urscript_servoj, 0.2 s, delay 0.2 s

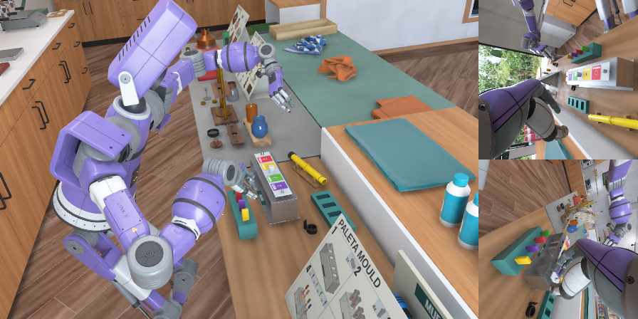R joints 85 44 -65 130 70 -55 -48, 413 16 188, 54 24 -81, -42 91 0, 21, tips 15 30 124, 24 67 125, 6 64 125, -10 40 65. L joints 99 91 -68 86 139 -71 -125, 472 438 277, 64 -10 -76, 15 99 0, 16, tips 15 -25 125, 15 -69 125, 6 -43 74, -10 -40 66. Torso joints 411. Base. Camera 658 -947 926, -24 82 -53, 97 23 -8
servoj([1.4756, 0.7685, -1.1397, 2.2659, 1.2265, -0.9625, -0.8464]) # right
rq_move(200) # right
set_thumb([0.015, 0.030, 0.124]) # right
set_index([0.024, 0.067, 0.125]) # right
set_middle([0.006, 0.064, 0.125]) # right
set_ring([-0.010, 0.040, 0.065]) # right
servoj([1.7252, 1.5951, -1.1804, 1.5064, 2.4227, -1.2440, -2.1749]) # left
rq_move(212) # left
set_thumb([0.015, -0.025, 0.125]) # left
set_index([0.015, -0.069, 0.125]) # left
set_middle([0.006, -0.043, 0.074]) # left
set_ring([-0.010, -0.040, 0.066]) # left
set_torso([0.411])
set_base([0.000, 0.000, 0.0000])

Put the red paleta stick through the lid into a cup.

servoj([1.4089, 0.5164, -1.2507, 2.3015, 0.9018, -1.0632, -0.6011]) # right
rq_move(196) # right
set_thumb([0.015, 0.028, 0.125]) # right
set_index([0.024, 0.066, 0.125]) # right
set_middle([0.006, 0.065, 0.126]) # right
set_ring([-0.010, 0.041, 0.066]) # right
servoj([1.7416, 1.5522, -1.1219, 1.3033, 2.3609, -1.3032, -2.1290]) # left
set_middle([0.006, -0.043, 0.075]) # left
set_ring([-0.010, -0.040, 0.065]) # left
set_base([0.000, 0.000, 0.0004])
